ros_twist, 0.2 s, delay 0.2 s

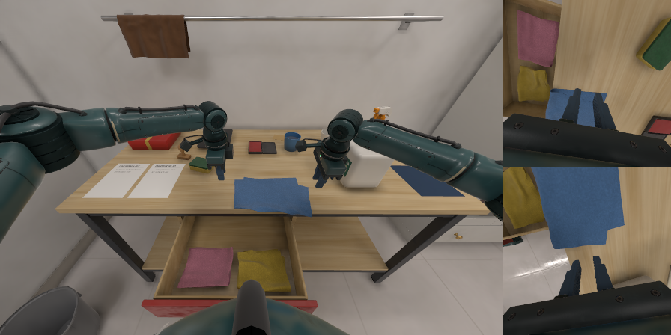R 517 -216 848, 17 1 -98, 98 1 17, 23. L 551 101 850, 10 0 -99, 99 0 10, 23. Base. Head 0 38. Camera 115 0 1216, 79 0 -62, 0 -100 0

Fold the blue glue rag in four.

right_twist: {linear: {x: 0.083, y: 0.024, z: -0.101}, angular: {x: 0.02, y: 0.27, z: -0.40}}
right_gripper: {position: 0.030}
left_twist: {linear: {x: 0.000, y: 0.000, z: 0.000}, angular: {x: 0.00, y: 0.00, z: 0.00}}
left_gripper: {position: 0.023}
cmd_vel: {linear: {x: 0.000, y: 0.000}, angular: {z: 0.00}}
head: {pan: 0.00, tilt: 0.00}
